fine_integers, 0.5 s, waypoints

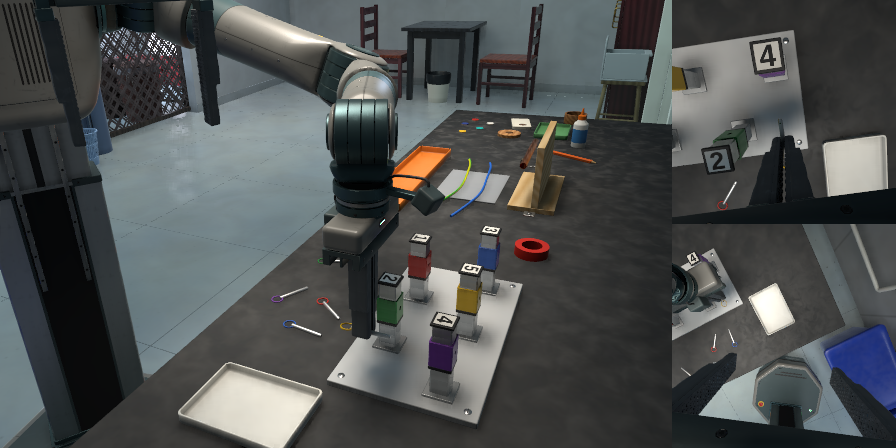R 599 117 364, 0 0 -100, 0 -100 0, 128. L 689 326 82, -1 0 -100, 58 -82 0, 4. Camera 1206 5 505, -80 44 -41, 50 87 -3
59856,11661,36431,31394,-28,-26,12800,68901,32577,8218,29947,9475,-123,447

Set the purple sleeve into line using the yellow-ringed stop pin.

59844,11662,36436,31403,-22,-11,12800,72941,35335,8246,29991,9481,2,0
